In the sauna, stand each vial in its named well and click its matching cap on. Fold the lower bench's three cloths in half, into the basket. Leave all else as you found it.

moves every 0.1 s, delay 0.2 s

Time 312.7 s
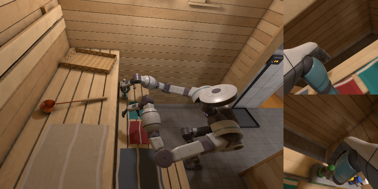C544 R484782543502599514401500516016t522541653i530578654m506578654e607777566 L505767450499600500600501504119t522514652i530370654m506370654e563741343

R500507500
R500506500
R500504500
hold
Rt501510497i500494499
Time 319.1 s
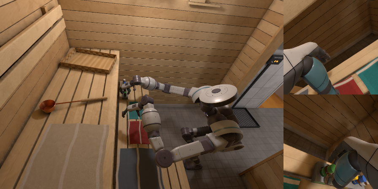C544 R484787543502599514401500516045t521526653i530591655m505591655e609778566 L505767450499600500600501504119t522514652i530370654m506370654e563741343

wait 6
R500493500 L503501502t500497501i500503501m500503500
R500486500 L507502503t500494501i500507501m500507500
R501477500 L512503505500500501500t500491501i500510501m500510500
R503474499499499500500 L515504507500500502500t500489500i500510500m500511500
R510475496497496501500 L517506511t500489500i500509500m500511500
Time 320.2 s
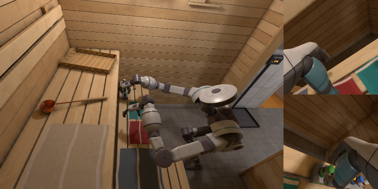C544 R485782543502599514401500516046t521525653i530592655m505591655e607777567 L508768451499600500600501504110t522507653i530378655m506376654e563742343

R519482492495493501500 L517507513500501501500t499489500i500510500m500511500
R527489490493490502500 L517507516t499490500i500510500m500511500
R532495487492489502500 L516507517t500489500i500511500m500511500e497502513
R535499486493490501500 L514509518t500489500i500510500m500511500e496502515
R536502485494492501500 L513509519t500489500i500511500m500511500e497504516
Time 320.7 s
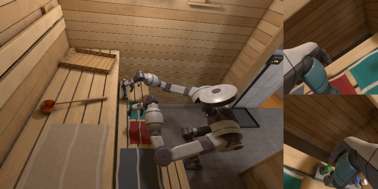C544 R495773538498600505400498503046t521525653i530592655m505591655e614776572 L516771458497600500600503503076t521491653i530394655m506394654e563745348

R537505483496495500500 L514509519t500490500i500511500m500511500e497505517
R538506482 L514508519t500492500i500505500m500505500e497502517
R539508482 L514508518t500498500i500504500m500504500e496495515
R537508483 L512508517t500498500e495487513
R532507486 L511506515i500503500m500501500e496490511
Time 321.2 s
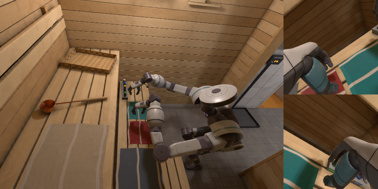C544 R513775530496600500400496496046t521525653i530592655m505591655e629780578 L523776467497600500600503504050t521477653i530407655m506407654e561745355

R525505488 L509505512t501492499i500507499m500503499e497496510
R516504492 L505504508t500498500i500501500m500501500
R510503495 L503502505i500498500
R505501498
Lm500499500
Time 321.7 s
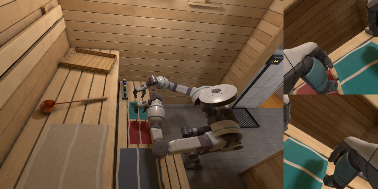C544 R525778524497600500400497496046t521525653i530592655m505591655e636782580 L527778473497600500600503503044t522474653i530410655m506409654e560743360

L500500500t500501500
hold
R500501500 L500501500
R500501500
Re503496501 L500501500e501498500
Re504494501 Le503496500
R500500500e506493499 Le504495500
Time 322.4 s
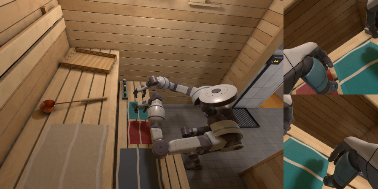C544 R525778524497600500400497496046t521525653i530592655m505591655e637781580 L528778473497600500600503503046t521475653i530408655m506409654e560743360

Re506494498 Le504495500
Re507493498 L500501500e505492499
Re508492498 Le506491499
R500501501e509490497 L500501500e507490499
Re510489497 Le507489499
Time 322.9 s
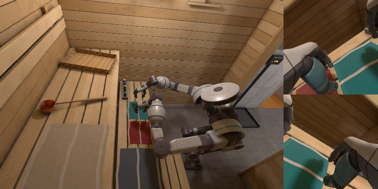C544 R525778524497600500400497496046t521525653i530592655m505591655e640777579 L528779473497600500600503503046t521475653i530408655m506409654e562739359

Re511488496 L500501500e508488499
Re511486496 Le509487500
Re512485496 Le509486500
Re511485496 Le509486500
Re511486495 Le509486500
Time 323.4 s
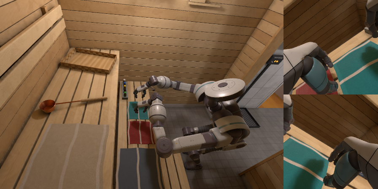C544 R525778524497600500400497496046t521525653i530592655m505591655e645770577 L527779473497600500600503503046t521475653i530408655m506408654e566733359

Re511485495 Le509486500
R501501500e511485495 Le509485501
Re510485495 Le509486501
Re510485495 Le508486501
Re509485496 Le508486502
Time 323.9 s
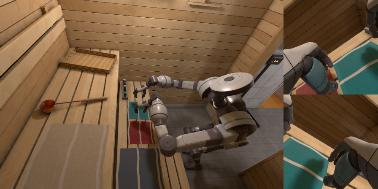C544 R525778524497600500400497496046t521525653i530592655m505591655e650763575 L528779473497600500600503503046t521475653i530408655m506408654e571725359

Re508485495 Le508486502
Re508485495 Le508486502
Re508485495 Le507486502
Re508485495 Le507487502
Re507485495 L500499500e507486503
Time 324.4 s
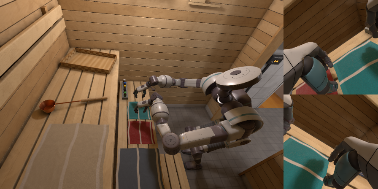C544 R525779524497600500400497496046t521525653i530592655m505591655e654755572 L527779473497600500600503503046t521475653i530408655m506408654e575718360

R500499500e507485495 Le506485503
Re507485495 Le506486503
Re506487496 L500500500e505488503
Re505490497 Le504490502
Re504492498 Le503493502
